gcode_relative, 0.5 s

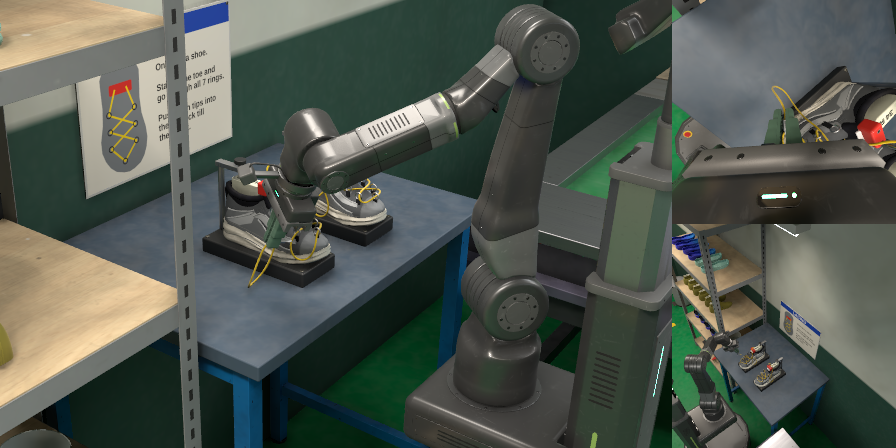R 404 194 108, 40 -5 -92, 79 -48 37, 4. Base. Camera -530 1361 859, 51 -74 -44, -82 -58 3

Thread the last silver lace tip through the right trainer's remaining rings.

G91 G1 X41.5 Y-20.3 Z17.2 A-11.7 B-6.5 C24.5 S0.2
